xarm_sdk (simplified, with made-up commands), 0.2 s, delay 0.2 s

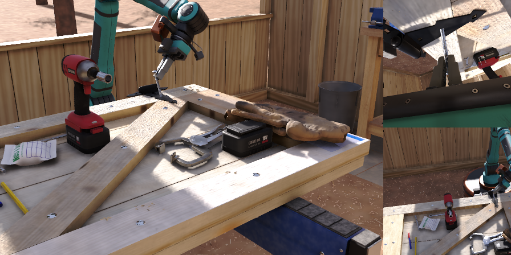R 806 -134 952, 5 -67 -74, 99 -6 13, 6. Camera 1966 -898 1292, -74 57 -35, 61 79 -2
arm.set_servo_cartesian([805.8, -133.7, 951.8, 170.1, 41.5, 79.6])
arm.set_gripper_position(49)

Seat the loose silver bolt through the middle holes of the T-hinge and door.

arm.set_servo_cartesian([809.8, -129.7, 950.6, 172.7, 44.2, 81.4])
arm.set_gripper_position(0)
